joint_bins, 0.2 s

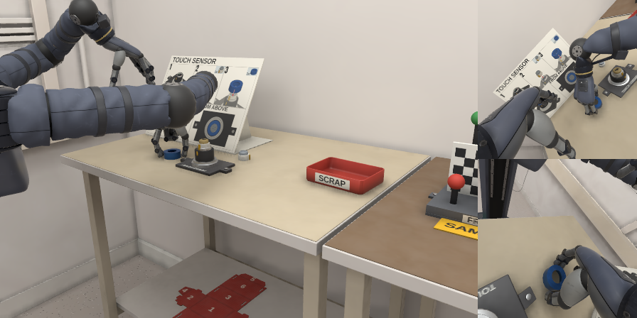R joints 87 5 -87 57 122 -86 -83, 525 60 865, 0 0 -100, -69 72 0, 55, tips 15 12 124, 24 81 125, 6 82 125, -10 41 65, -21 39 59. L joints 105 45 -70 123 79 -102 74, 458 144 1062, 0 0 -100, -100 0 0, 96, tips 15 12 123, 21 -106 124, 4 -106 125, -13 -107 122, -28 -104 102. Torso joints 577. Base. Camera 30 -1017 1209, 53 79 -30, 82 -57 -3

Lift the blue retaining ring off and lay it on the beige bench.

129 128 128 129 128 128 129 146 128 128 128 128 128 128 128 128 128 128 128 128 128 128 129 128 128 128 128 128 128 128 255 128 128 128 128 128 128 128 128 128 128 128 128 128 128 128 128 128 128 128
